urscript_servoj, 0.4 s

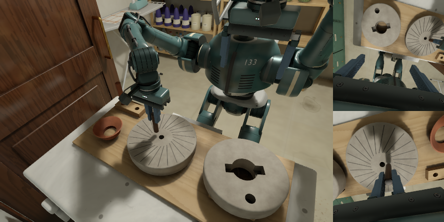R joints 131 28 -116 86 125 -89 49, 477 -142 155, 1 -1 -100, 1 -100 1, 17. L joints 160 8 -136 62 -20 107 -145, 404 103 364, 0 0 -100, 0 -100 0, 110. Torso joints 254. Base. Camera 814 160 588, -60 -44 -67, -53 84 -8
servoj([2.2799, 0.4907, -2.0200, 1.5054, 2.1775, -1.5564, 0.8542]) # right
rq_move(216) # right
servoj([2.7969, 0.1339, -2.3822, 1.0824, -0.3457, 1.8723, -2.5392]) # left
rq_move(0) # left
set_torso([0.254])
set_base([0.000, 0.000, 0.0000])

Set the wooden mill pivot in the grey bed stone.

servoj([2.2474, 0.4413, -2.0086, 1.4872, 2.1718, -1.5316, 0.8841]) # right
rq_move(255) # right
set_base([0.000, 0.000, -0.0001])
